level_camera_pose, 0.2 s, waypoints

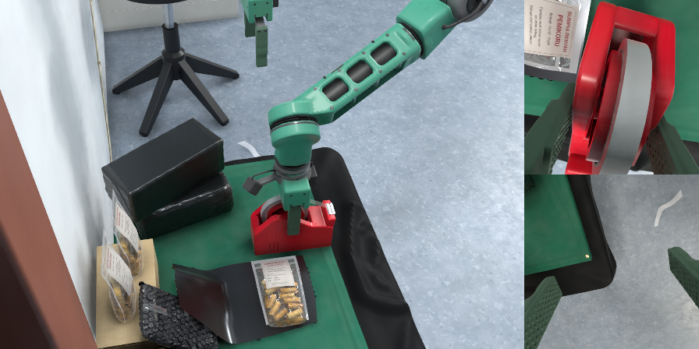R -18 740 1123, 0 100 0, -22 0 98, 104. L 49 934 808, 0 100 0, -15 0 99, 57. Base. Camera 1005, 0 71 71, 100 1 0
R496685531500600500478500598104 L512734452500600500485500599057 B500500500

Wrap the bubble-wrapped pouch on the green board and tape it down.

R495685530 L512733452500600500485500599085
